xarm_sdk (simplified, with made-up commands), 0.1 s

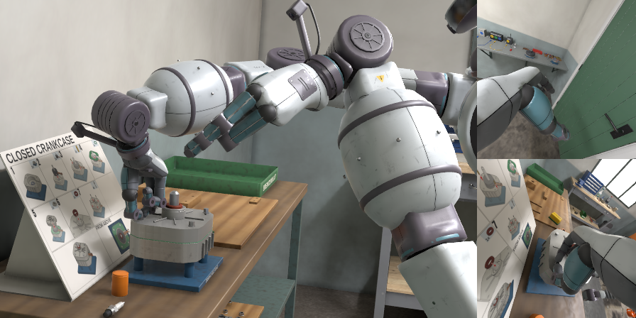R 777 133 981, 0 0 -100, -26 -97 0, 0, tips 24 44 132, 28 70 135, 9 54 85. L 531 590 1232, 79 5 -61, 9 -100 4, 68, tips 21 2 153, 21 -118 155, 9 -54 93. Base. Camera 272 1553 1380, 21 -96 -17, -97 -23 7
right.set_servo_cartesian([777.2, 133.1, 981.3, -179.8, 0.1, -14.8])
right.set_gripper_position(0)
right.move_thumb(24.0, 43.7, 132.0)
right.move_index(28.0, 70.4, 135.1)
right.move_middle(8.9, 54.2, 85.1)
left.set_servo_cartesian([531.1, 589.5, 1231.6, 176.5, -52.5, 7.8])
left.set_gripper_position(486)
left.move_thumb(21.2, 2.5, 153.4)
left.move_index(21.1, -118.2, 154.5)
left.move_middle(8.8, -53.9, 92.9)
base.move(0.0, 0.0, 0.0)

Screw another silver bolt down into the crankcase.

right.set_servo_cartesian([778.1, 132.7, 979.3, -180.3, 0.2, -15.3])
right.move_thumb(24.0, 41.7, 132.0)
right.move_index(27.5, 70.5, 134.9)
right.move_middle(8.9, 54.4, 85.7)
left.set_servo_cartesian([531.9, 589.2, 1231.6, 176.5, -52.5, 7.7])
left.set_gripper_position(484)
left.move_thumb(21.2, 1.5, 153.4)
left.move_index(21.2, -117.8, 154.2)
left.move_middle(8.8, -53.9, 93.0)
base.move(0.1, 0.0, 0.0)
